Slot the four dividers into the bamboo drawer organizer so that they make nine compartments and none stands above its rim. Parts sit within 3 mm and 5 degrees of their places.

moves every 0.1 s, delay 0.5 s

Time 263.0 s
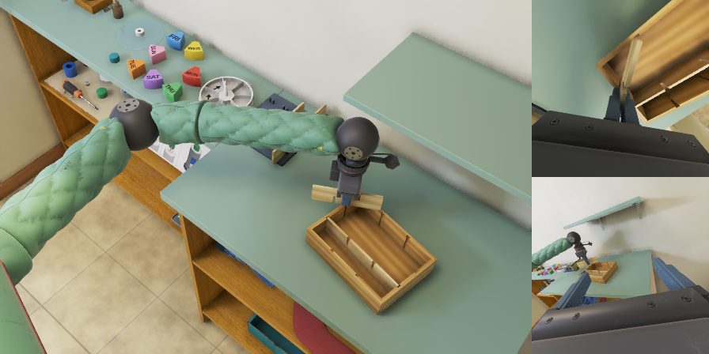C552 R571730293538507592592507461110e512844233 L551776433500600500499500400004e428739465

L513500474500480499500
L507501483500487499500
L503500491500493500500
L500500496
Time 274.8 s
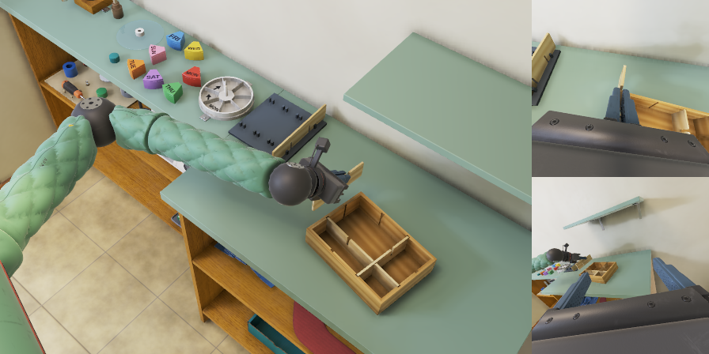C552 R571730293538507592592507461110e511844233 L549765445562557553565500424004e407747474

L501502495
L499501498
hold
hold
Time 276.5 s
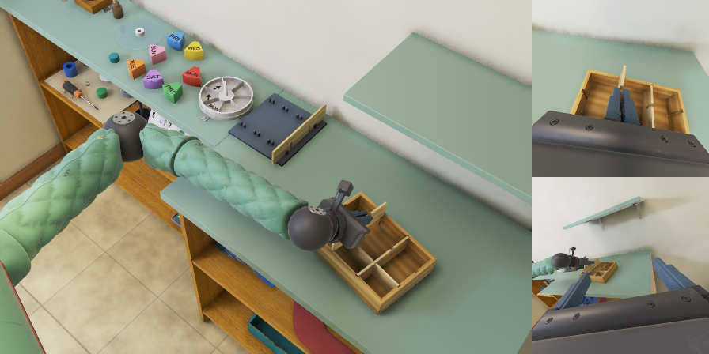C552 R571730293538507592592507462110e511844233 L557771426564557551562500422004e418750469

L498503500
L498504500
L499504500
L499504500
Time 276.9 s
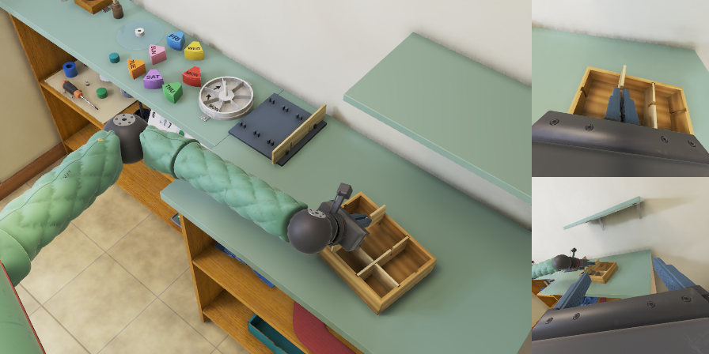C552 R571730293538507592592507462110e512844233 L557774426564557551562500422004e418752469

L498504499
L498504499
L499504500e502501499
L499504500
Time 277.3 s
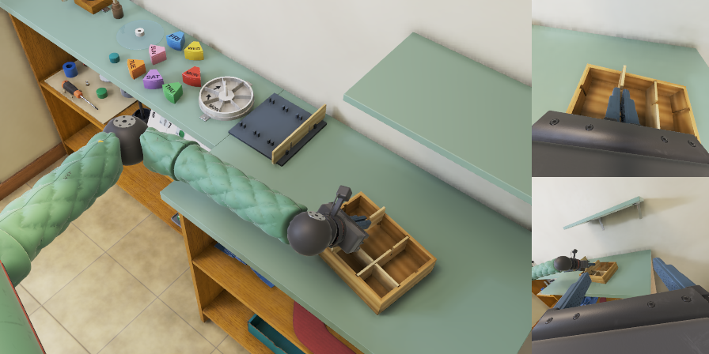C552 R571730293538507592592507462110e512844233 L557776426564557551562500422004e418753468

L499503500
L499503500
L498503500
L498504499
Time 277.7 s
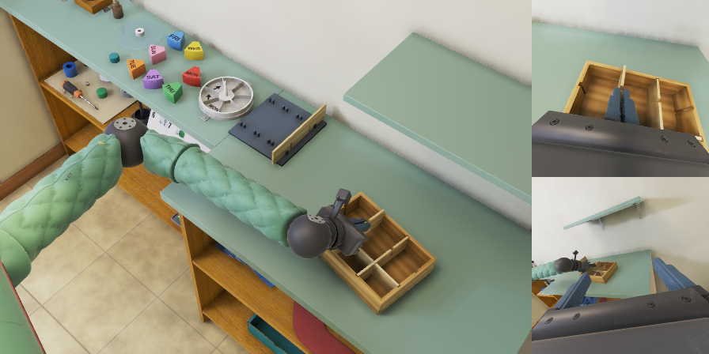C552 R571730293538507592592507462110e512844233 L557778426564557551562500422004e417754468

L499503500
L499502500
hold
hold
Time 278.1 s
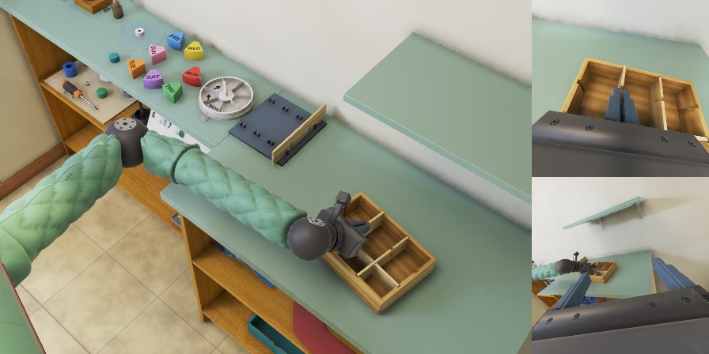C552 R571730293538507592592507462110e512844233 L557781426564557551562500421004e417755468

L499499500500500500532
hold
hold
L499499500
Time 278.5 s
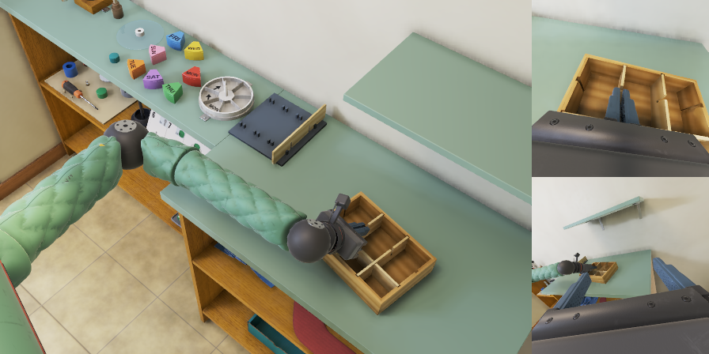C552 R571730293538507592592507462110e512844233 L557782426564557551562500422004e417756468

hold
hold
hold
L499496499
L499493499
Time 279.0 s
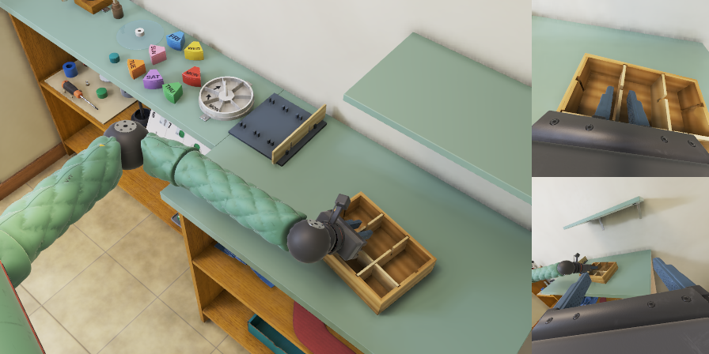C552 R571730293538507592592507462110e512844233 L557783426564557551562500422036e417756468

L499488500
L498483501
L496480504
L494480509
L491482517500499500500e491489506
L487484526500498500500e485490508
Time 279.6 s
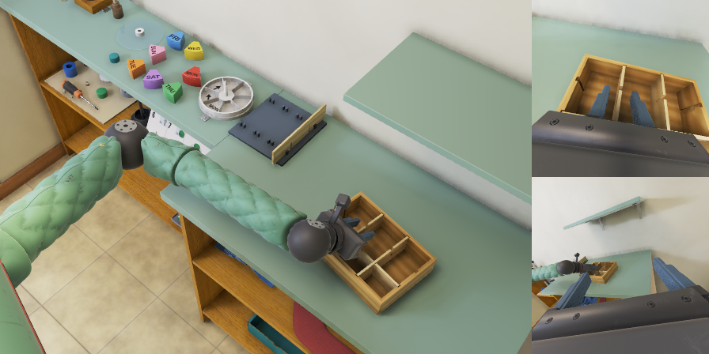C552 R571730293538507592592507462110e512844233 L557781426564557551562500422036e417755468

L482489536500497500500e477494510
L479494543500496500500e472498511
L477497547500496500500e469498511
L476499549500496500500e466499511
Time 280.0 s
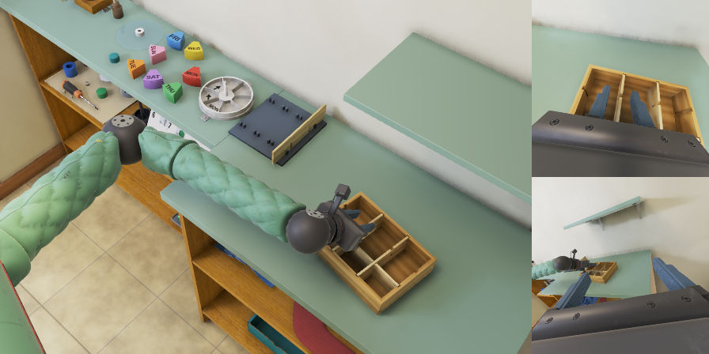C552 R571730293538507592592507462110e512844233 L556774429564557551562500422036e415751470

L475498551500496500500e465499510
L475498551500496500500e467501508
L475498550500496500500e469498507
L475499550500496500500e470498506
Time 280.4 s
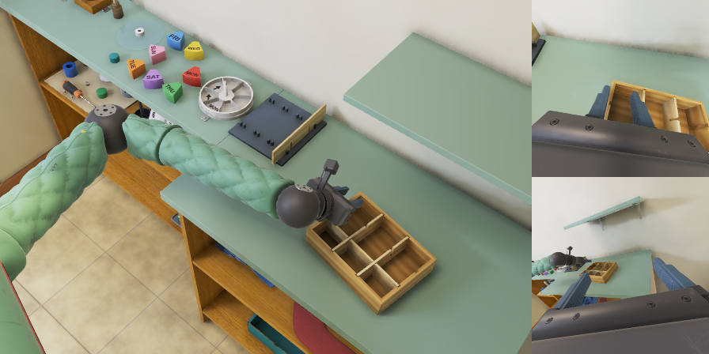C552 R571730293538507592592507462110e511844233 L548770445562557554566500425036e402748475

L476498549500496500500e471498505
L476498549500496500500e473498504
L478499546501497500500
L481501542501497500500
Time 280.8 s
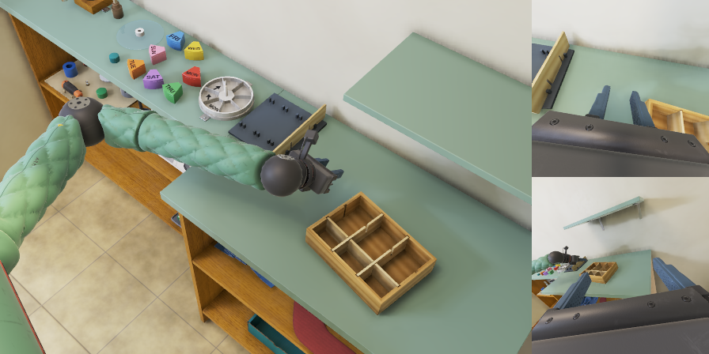C552 R571730293538507592592507462110e511844233 L538770467558558557570500429036e386747480

L485502534500497500500
L489502525
L493501517500498500500
L496501509
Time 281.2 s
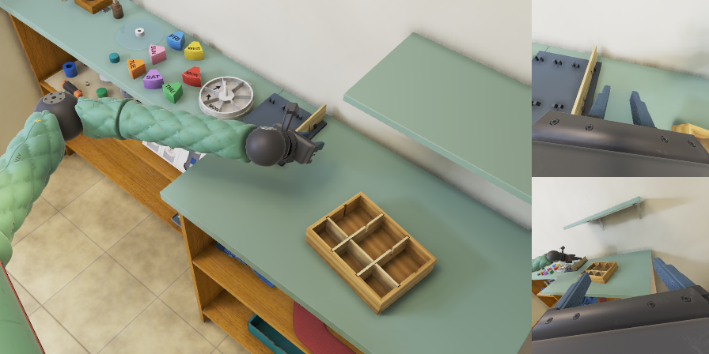C552 R571730293538507592592507462110e511844233 L527770491555558561574501433036e374746482

hold
hold
hold
L500501501
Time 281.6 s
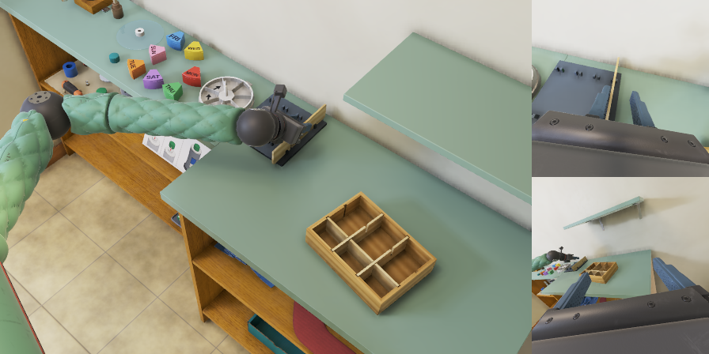C552 R571730293538507592592507462110e511844233 L523772503553558562576501435036e369746482

L501505503500500499500e505503499
L503511505e505504499
L504515506
L504516505500501500500
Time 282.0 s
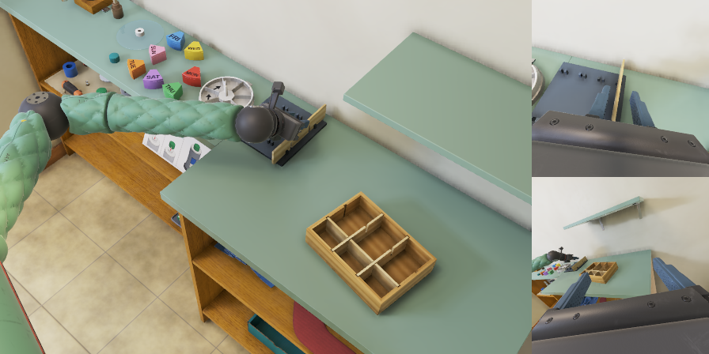C552 R571730293538507592592507462110e511844233 L522772504552558563577501436036e368746482

L502514505
L500509502
L499504500500500499464
hold
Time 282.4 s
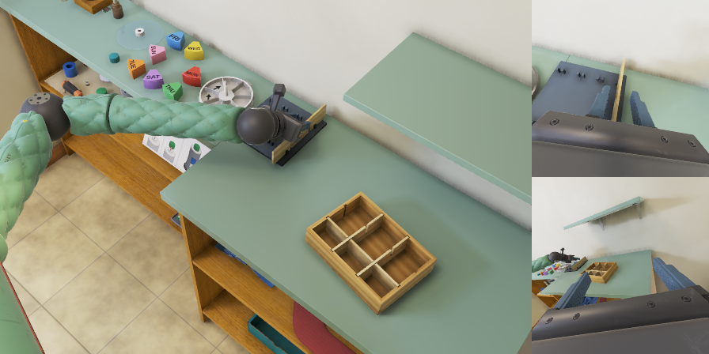C552 R571730293538507592592507462110e511844233 L524777506552557563577500436036e370748482

L498499500
hold
hold
hold
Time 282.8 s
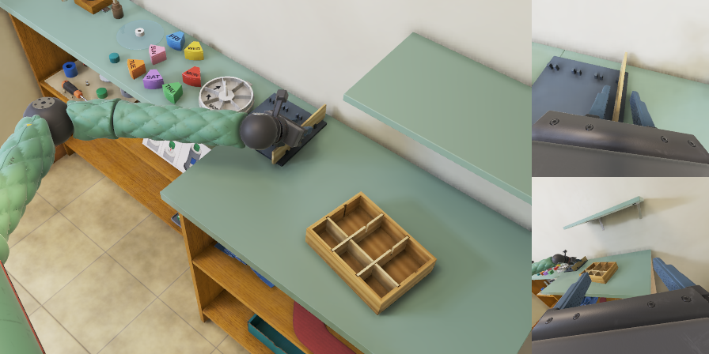C552 R571730293538507592592507462110e511844233 L525782507553557562576500435035e370751481

hold
L499495500
L499491500
L499484500
L499478499
L501473495500502500500e504486502
L504472490500505500500
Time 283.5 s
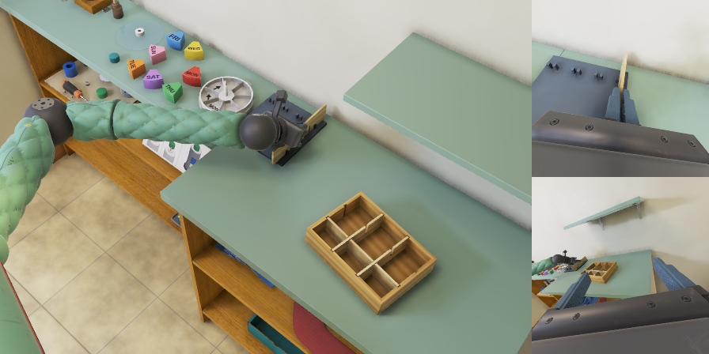C552 R571730293538507592592507462110e511844233 L525782507553557563576500435004e370751481

L509474482500511500500
L513480473500516500500
L519487463500521500500
L523493455500526500500e506496500
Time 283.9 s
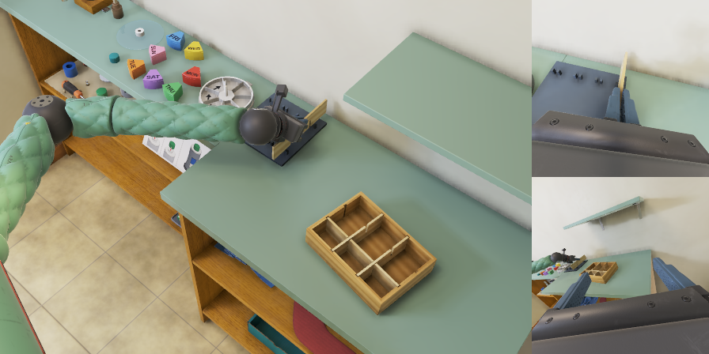C552 R571730293538507592592507462110e511844233 L525775507553557562576500435004e370746482

L525497450500529499500e508495500
L525498448499530499500e510493500
L525499446499530500500
L524498447500530500500
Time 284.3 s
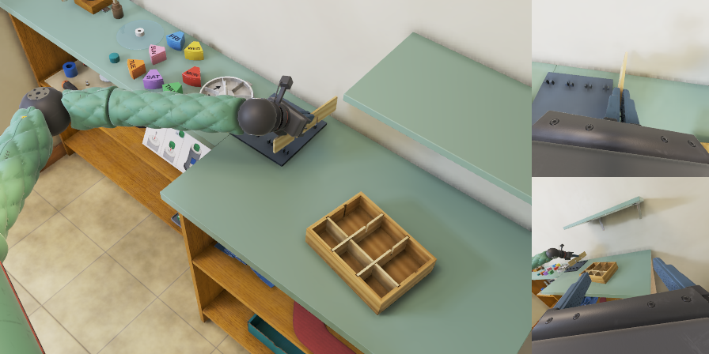C552 R571730293538507592592507462110e511844233 L532765495566557549559500419004e370742482

L524500446500531500500
L523499446499530500500
L522498446499530500500
L521498446500531499500
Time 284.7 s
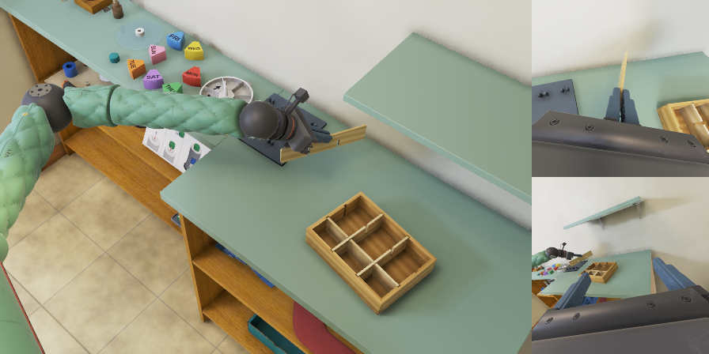C552 R571730293538507592592507461110e511844233 L542764476579557520525500403004e374739482

L520498448500530499500
L519500449500529500500
L517501452500527500500
L515502457499524499500
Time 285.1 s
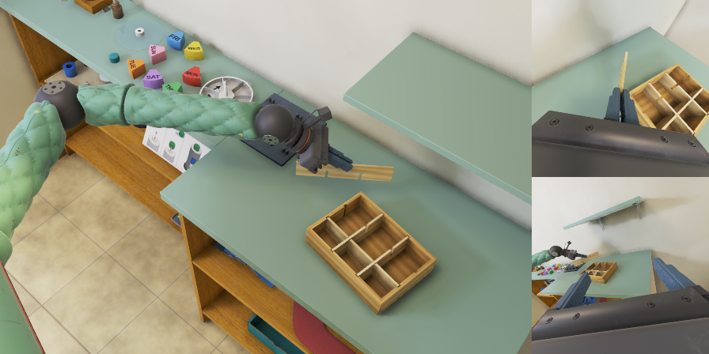C552 R571730293538507592592507461110e511844233 L554765449579558479475499403004e386739481

L510503468499518499500
L506503478500513500500
L503503488500508500500
L501502494
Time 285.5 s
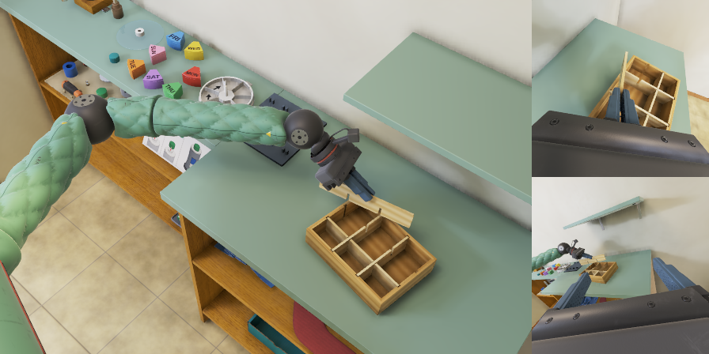C552 R571730293538507592592507461110e511844233 L562765430565558451440500420004e404748475

hold
L498499500501500500500
hold
L499498500
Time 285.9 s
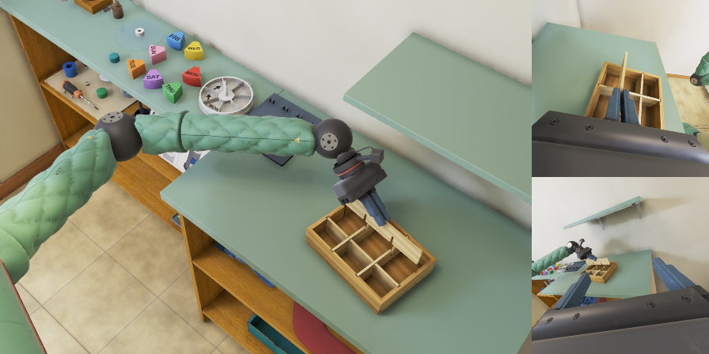C552 R571730293538507592592507462110e512844233 L566767418551557436422499437004e414753470

hold
L499499500
L499501500500500499500
L499503500
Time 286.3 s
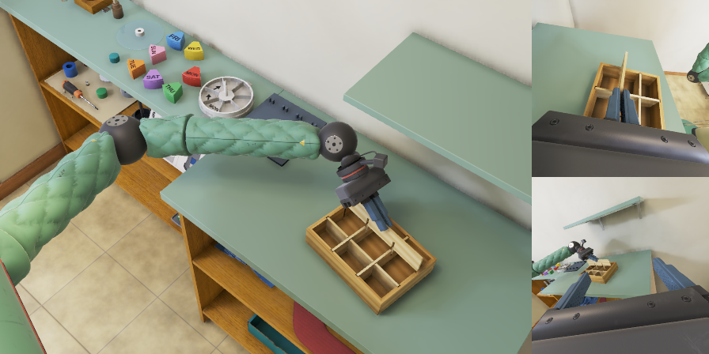C552 R571730293538507592592507461110e511844233 L566768417550557435421499439004e415753470

L499504500
L499504500
L499503500
L499503500
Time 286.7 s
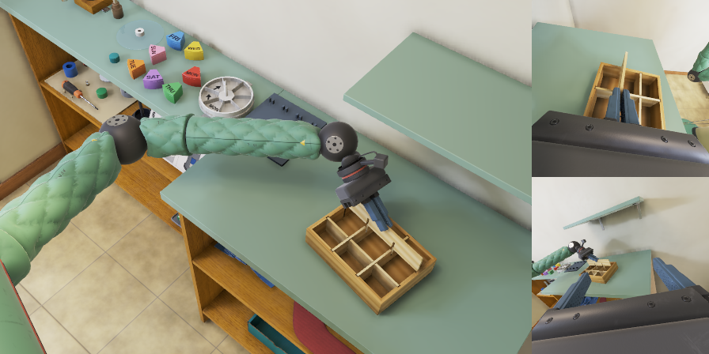C552 R571730293538507592592507462110e511844233 L567769417550557435421500439004e415754470

L499505500
L499504500
L498504500
L498504499
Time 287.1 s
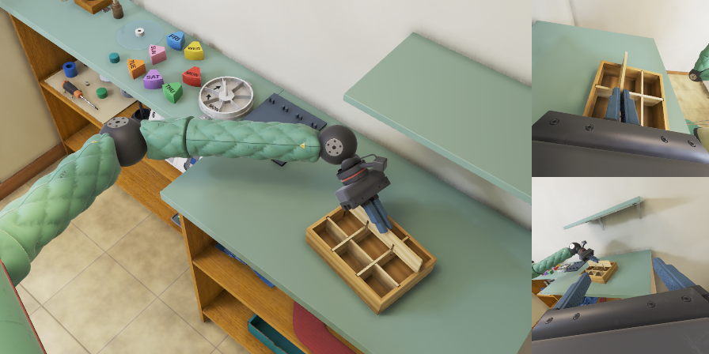C552 R571730293538507592592507462110e511844233 L567771417550557435421500439004e415755469

L499504499
L499503500
L499503500
L498503500e503502498
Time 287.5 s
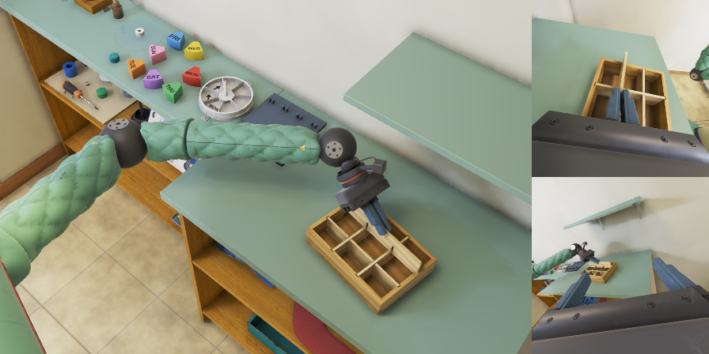C552 R571730293538507592592507462110e511844233 L567773417550557435421500439004e415757469

L498503500e503502498
L499503500e503502498
L499504499e504505497
L499504500
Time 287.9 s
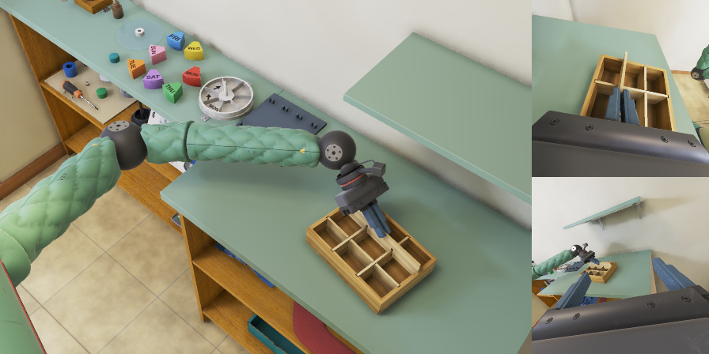C552 R571730293538507592592507462110e511844233 L567776417550557435421500439004e414758469

L499504500
L499503500
L498503500
L498504500
